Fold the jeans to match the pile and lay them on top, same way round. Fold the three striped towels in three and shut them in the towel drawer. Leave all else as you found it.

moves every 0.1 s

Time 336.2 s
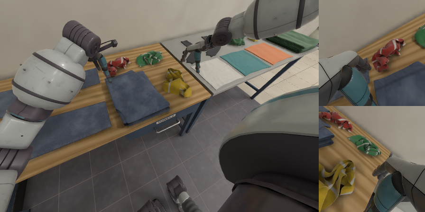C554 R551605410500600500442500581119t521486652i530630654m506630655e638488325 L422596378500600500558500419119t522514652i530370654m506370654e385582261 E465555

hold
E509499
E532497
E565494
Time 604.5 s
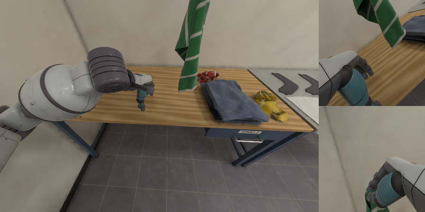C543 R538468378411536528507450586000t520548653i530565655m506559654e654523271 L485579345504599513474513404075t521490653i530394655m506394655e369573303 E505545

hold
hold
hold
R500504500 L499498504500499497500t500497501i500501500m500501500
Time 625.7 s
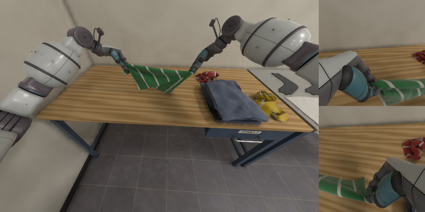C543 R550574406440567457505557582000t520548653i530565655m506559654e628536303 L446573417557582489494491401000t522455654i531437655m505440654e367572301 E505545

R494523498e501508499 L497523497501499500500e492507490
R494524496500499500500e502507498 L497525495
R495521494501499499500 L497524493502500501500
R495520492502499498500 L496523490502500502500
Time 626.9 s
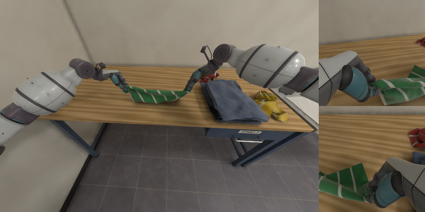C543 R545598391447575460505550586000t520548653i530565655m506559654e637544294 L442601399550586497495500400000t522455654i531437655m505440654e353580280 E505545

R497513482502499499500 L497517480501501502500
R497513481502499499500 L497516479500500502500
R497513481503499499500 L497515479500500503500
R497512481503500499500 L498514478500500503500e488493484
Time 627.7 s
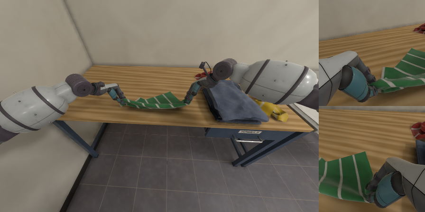C543 R543607375450579464505544590000t520548653i530565655m506559654e646547284 L440613381544590498494500400000t522455654i531437655m505440654e344577265 E505545

R499505487502500499500 L499507486500500501500
R500502494 L499504492
hold
hold
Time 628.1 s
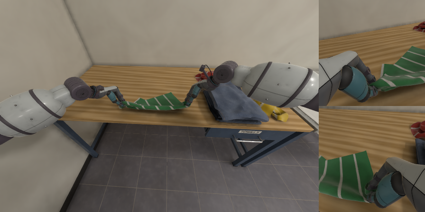C543 R543609372451580466505542591000t520548653i530565655m506559654e647547281 L439615377543590498494501400000t522455654i531437655m505440654e342576262 E505545

hold
hold
L500499500500500501500
L499499500t502476491i498515494m501502498
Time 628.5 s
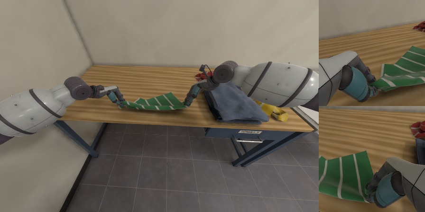C543 R543609372451580465505542590000t520548653i530565655m506559654e647547281 L439614377542591498494501400000t522455654i531437655m505440654e342576262 E505545

R500500500 L498499500t500498497i499494499m500487500
L497500500t499519500i499477501m500472502
L497499501t499526500i499472500m500469501
L497499501i499478500
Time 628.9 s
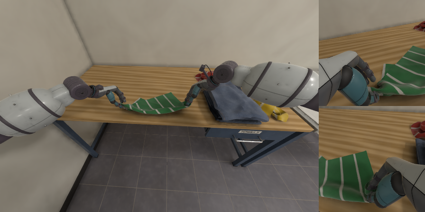C543 R543609372451580465505542590000t520548653i530565655m506559654e647547281 L438614378542591498494500400040t521473654i530414656m506411655e342575262 E505545

L497498500t500511500i500487499
L498499500t500502500i500495499
L498499500499500500500
hold
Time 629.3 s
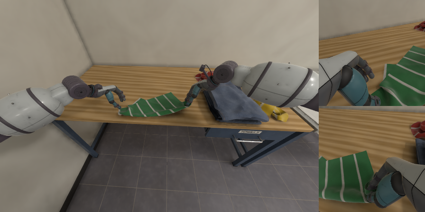C543 R543609372451580465505542590000t520548653i530565655m506559654e647547281 L437614378542591497494500400052t521479653i530406654m506406654e341574262 E505545

L499499500
hold
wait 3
L494494501500500501500
L488488503501500503500
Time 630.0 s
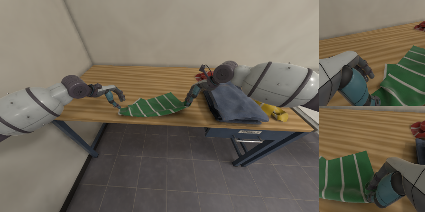C543 R543609372451580465505542590000t520548653i530565655m506559654e647547281 L436613378541591497494499400052t521478653i530406654m506406654e341574262 E505545

L483480504501500504500
L483477505500500505500
L487476507500500505500
L493480509500500505500
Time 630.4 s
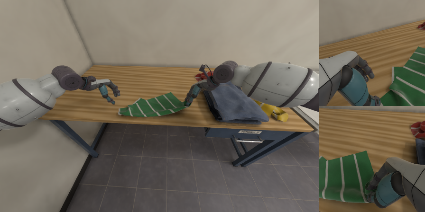C543 R543608372451580465505542590000t520548653i530565655m506559654e647547281 L429604380536593498494500400052t521478653i530406654m506406654e340569263 E505545

L500482510501500505500
L505483511501500505500
L509484512500500504500
L513484512500500504500e513502523
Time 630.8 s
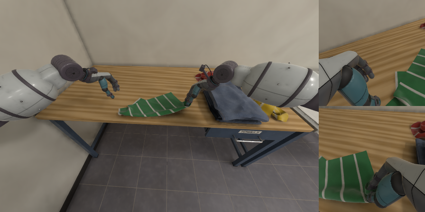C543 R543609372451580465505542590000t520548653i530565655m506559654e647547281 L430597384530595499494501400052t521478653i530406654m506406654e343570270 E505545

L518486513500500504500
L523486514501500504500
L529488515500500505500
R500500500 L533488516501500505500
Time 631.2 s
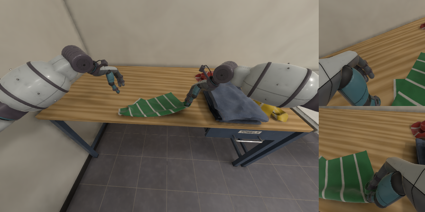C543 R543609372451580465505542590000t520548653i530565655m506559654e647547282 L438592390525597499494500400052t521478653i530406654m506406654e352573282 E505545

L539491517501500504500
L542493517501500504500
L538495515500500504500
L530496511e524500525
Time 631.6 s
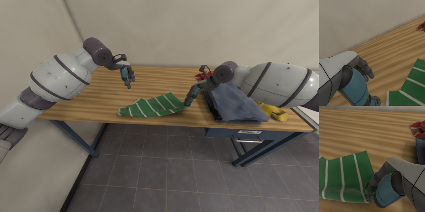C543 R543609372451580465505542590000t520548653i530565655m506559654e647547281 L456588397518598499494500400052t521478653i530406654m506406654e365576297 E505545

L516498505
L505499501501500501500
hold
hold
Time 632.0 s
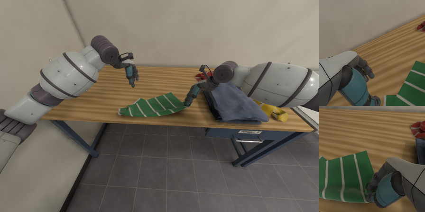C543 R543609372451580465505542590000t520548653i530565655m506559654e647547281 L460587399517599499494500400052t521478653i530406654m506406654e369576301 E505545

hold
hold
hold
hold
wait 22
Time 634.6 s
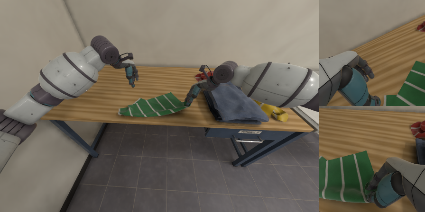C543 R543609372451580465505542590000t520548653i530565655m506560654e647547281 L460587399517599499494500400052t521478653i530406654m506406654e368576301 E505545

L506501503
L513502506500501501500
L522503510500502501500
L527504512500502502500
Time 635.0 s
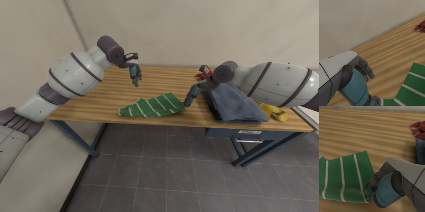C543 R543609372451580465505542590000t520548653i530565655m506560654e647547281 L466588402516599499493500400052t521478653i530406654m506406654e373576304 E505545

L529506512500502502500
L530507512501502502500
L529507512501502502500
L528508511501502503500e522499515
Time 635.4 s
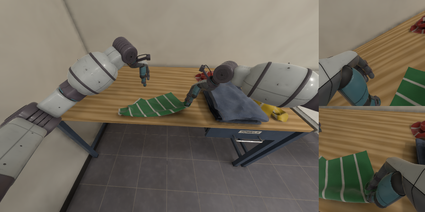C543 R543609372451580465505542590000t520548653i530565655m506560654e647547281 L479591407512599499489500401052t521478653i530406654m506406654e384578312 E505545

L528509510501502503500
L528509509501502502500
L528509509501502502500
L528510508501502502500
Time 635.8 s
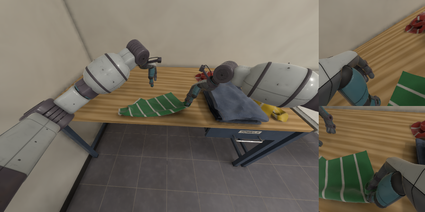C543 R543609372451580465505542590000t520548653i530565655m506560654e647547281 L490595411508600499486500401052t521478653i530406654m506406654e394578318 E505545

L527511508501502502500
L527512507500502502500
L527512507500502502500
L528512506501503502500e522500509
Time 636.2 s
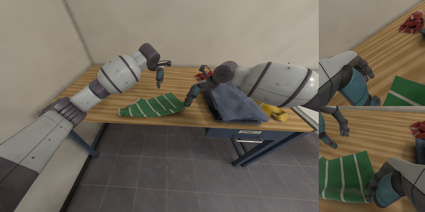C543 R543609372451580465505542590000t520548653i530565655m506560654e647547281 L502600414505600498483499401052t521478653i530406654m506406654e404579322 E505545

L530513506501503502500e522500508
L532514506501503502500
L532516506501504501500
L530518505501504501500
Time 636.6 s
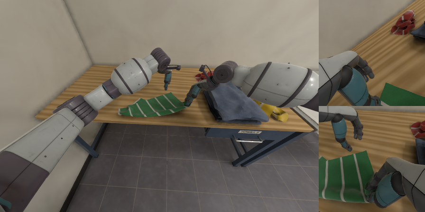C543 R543609372451580465505542590000t520548653i530565655m506560654e647547281 L515607417503600499478499402052t521478653i530406654m506406654e415580326 E505545

L525519504501503501500
L520520503501503501500
L511523502501503501500
L505524500501502501500e502507497
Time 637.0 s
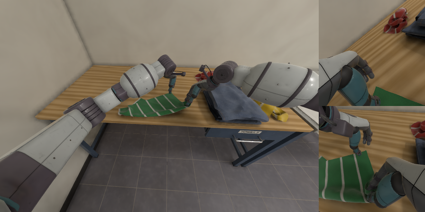C543 R543609372451580465505542590000t520548653i530565655m506560654e647547281 L522616418500600499474500404052t521478653i530406654m506406654e422583326 E505545

L501522500
L500517500
L500511500
hold
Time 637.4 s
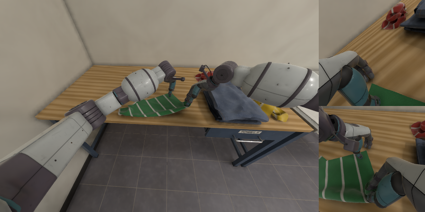C543 R543609372451580465505542590000t520548653i530565655m506560654e647547281 L522622418500600500474500404052t521478653i530406654m506406654e422586325 E505545

hold
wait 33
L500501501
L500502502
L500502503
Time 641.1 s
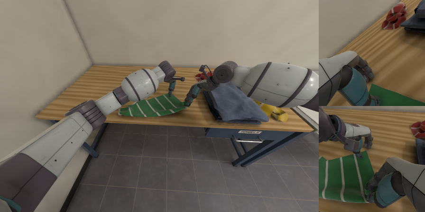C543 R543609372451580465505542590000t520548653i530565655m506560654e647547281 L522622419500600500474500404052t521478653i530406654m506406654e423586325 E505545

L500502503
hold
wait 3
L500502500
L500503500
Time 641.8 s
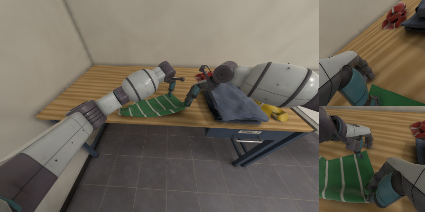C543 R543609372451580465505542590000t520548653i530565655m506560654e647547282 L522623419500600500474500404052t521478653i530406654m506406654e423586325 E505545

L500503500
L500504500
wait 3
Lt501498499
L500503499t500494500i500503500m500504500
L500503498i500504500m500505500
L499504497
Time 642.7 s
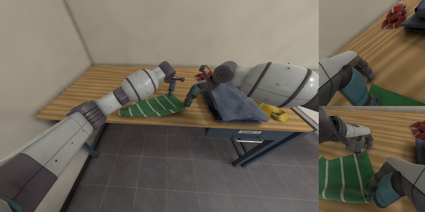C543 R543609372451580465505542590000t520548653i530564655m506560654e647547282 L522623419500600500474500404045t521475653i530409654m506410654e423586325 E505545

L499504497t500495500i500504500m500505500
L499504498i500504500m500505500
L499503498t500496500i500504500m500505500
L499504497t501496500i500504500m500505500
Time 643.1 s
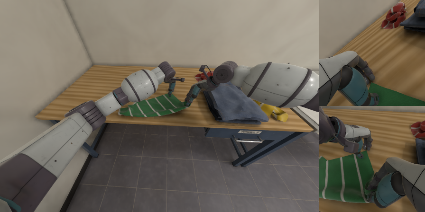C543 R543609372451580465505542590000t520548653i530564655m506560654e647547282 L522623418500600500474500404035t521470653i530413654m506416654e422586325 E505545

L499504497t500496500i500504500m500505500
L499503497t500496500i500504500m500505500
L499503497t500496500i500504500m500505500
L499504497t500496500i500504500m500505500
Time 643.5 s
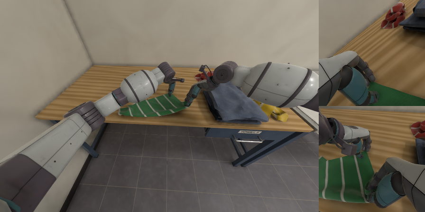C543 R543609372451580465505542590000t519548653i530564655m506560654e647547282 L521623417500600500474500404025t521465653i530418654m506422654e421587324 E505545

L499504497t500496500i500504500m500505500
L499504497t500496500i500504500m500505500
Lt500496500i500504500m500505500
L499504497t500496500i500504500m500505500
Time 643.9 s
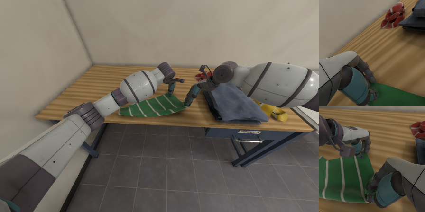C543 R543609372451580465505542590000t519548653i530564655m506560654e647547282 L521623416500600500474500404015t522461653i530423654m506428655e421587324 E505545

L499504497t500496500i500505500m500505500
L499504497t500496500i500505500m500505500
L499504497t500496500i500505500m500505500
Lt500496500i500505500m500505500
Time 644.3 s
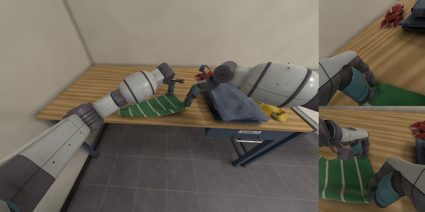C543 R543609372451580465505542590000t519548653i530564655m506560654e647547282 L521623414501600500474500404005t522456653i530428655m506434655e420588323 E505545

Lt500496500i500505500m500506500
Lt500495500i500506500
Lt500495500i500506500
Lt500494500i500506500
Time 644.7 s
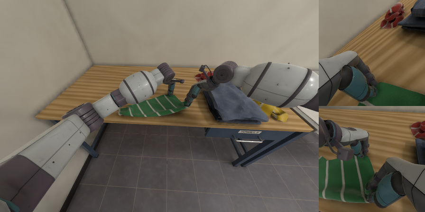C543 R543609372451580465505542590000t519548653i530564655m506560654e647547282 L521623414501600500474500404000t521454654i530434655m506438655e420588323 E505545

Lt500493499i500507499
Lt500491499
Lt500489497i500507498m500504498
Lt502478492i499514495m501508496
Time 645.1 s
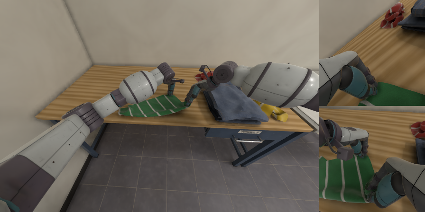C543 R543609372451580465505542590000t519548653i530564655m506560654e647547282 L521623414500600500474500404000t521451654i530439654m505438655e420588324 E505545

Lt503469487i499519492m501511494
Lt504467486i498520491m501512494
Lt504467486
hold
Lm503509495
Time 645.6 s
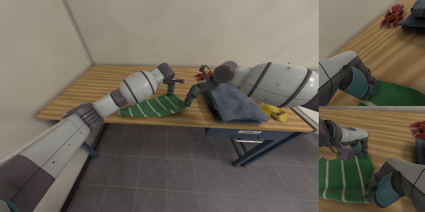C543 R543609372451580465505542590000t519548653i530564655m506560654e647547282 L521623414500600500474500404000t521450654i532440654m504441654e420588324 E505545

hold
hold
hold
hold
L499500499
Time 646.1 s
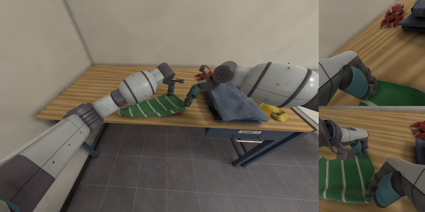C543 R543609372451580465505542590000t519548653i530564655m506560654e647547282 L521623414500600500474500404000t522450654i532440654m506440655e420588323 E505545

L497496498500499499500
L495489498500498498500
L494483497499498497500
L494479496499498497500
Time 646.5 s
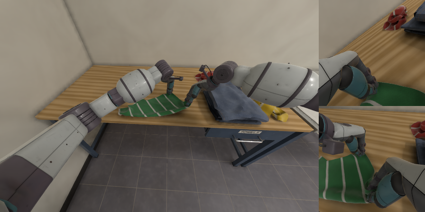C543 R543609372451580465505542590000t519548653i530564655m506560654e647547281 L519618413504600499476500403000t522450654i532440654m506440655e417587323 E505545

L494480495499498498500
L494481496499498498500
L494482497499498497500
L495485497499498498500
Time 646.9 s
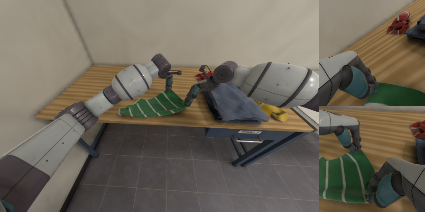C543 R543609372451580465505542590000t519548653i530564655m506560654e647547281 L516610411507600499479500402000t522450654i532440654m506440655e414586323 E505545

L496489497499498499500
hold
L500498500
hold
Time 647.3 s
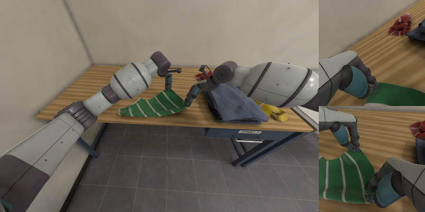C543 R543609372451580465505542590000t519548653i530564655m506560654e647547281 L516607411508600498480500402000t522450654i532440654m506440655e413585323 E505545

hold
hold
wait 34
R499495500502500500500 L496494496501500498500e491497499
R498488500504500500500 L491488492501499497500
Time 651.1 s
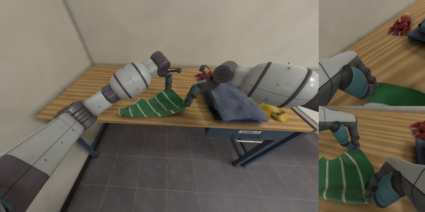C543 R543609372451580466505542591000t519548653i530564655m506560654e647547281 L516607410508600498480500402000t522450654i532440654m506440655e412585323 E505545

R496480500506500500500 L484479488501498496500
R495475499507500500500 L481474485501497494500
R495473499507500500500 L480472483501497494500
R495473499507500500500 L481473483500497494500
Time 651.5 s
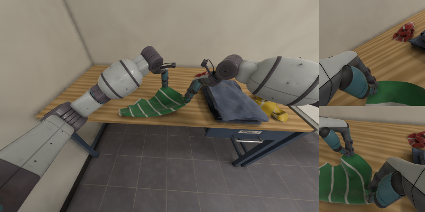C543 R541599372451583474505533594000t519548653i530564655m506560654e649544279 L508596404516599501484504401000t522450654i532440654m506440655e403584319 E505545

R495472499508500501500e504490495 L481472484500497494500
R495472499508500501500e505489494 L482472484500498494500
R495472498508500500500e504490495 L483471483501498494500
R495471499508500500500e504492495 L483471483501497494500
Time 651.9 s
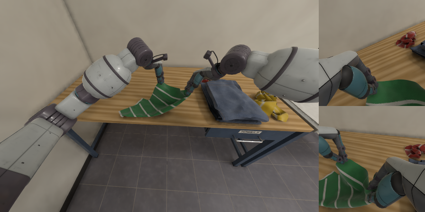C543 R539586372451585484505521598000t519548653i530564655m506560654e651540277 L501584397525597504488507401000t522450654i532440654m506440655e394583315 E505545

R495471498507500501500e504492495 L484471483500497494500
R495471498507500501500 L485471484500497494500e482493493
R496470498507500501500 L486471484501498494500e482492492
R496469498507500501500 L486470484501499494500
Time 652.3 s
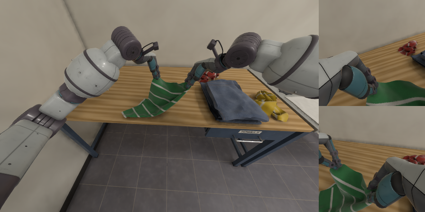C543 R537574372450586494505510599000t519548653i530564655m506560654e652536275 L495571390534594507493510401000t522450654i532440654m506440655e386581312 E505545

R496470497507500502500 L487470484501500494500
R496470497506500502500 L488469484502501494500
R496469496506500503500 L488470484502501494500
R496468495506499503500 L488470485502501494500
